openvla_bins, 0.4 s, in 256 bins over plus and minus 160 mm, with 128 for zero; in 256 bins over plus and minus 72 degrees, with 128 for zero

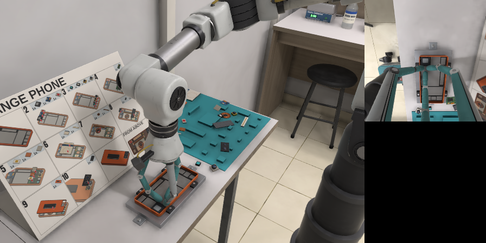R -43 185 777, -2 82 57, -42 -52 74, 8, tips 0 -10 199, 9 6 199, -9 6 200. Base. Camera 626, 3 -83 -56

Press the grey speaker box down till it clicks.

121 132 116 128 128 128 14 128 128 128 128 128 128 128 128 128 128 128 128
